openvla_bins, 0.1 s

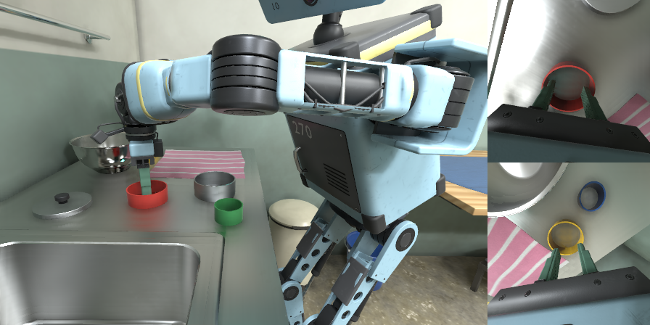R -363 -105 980, -3 94 33, -86 -19 47, 34. L -235 59 627, -2 95 31, -35 -30 89, 51. Base. Camera 1205, 3 -95 -32

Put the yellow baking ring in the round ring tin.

128 128 128 128 128 128 79 128 129 128 128 128 128 155 128 128 128
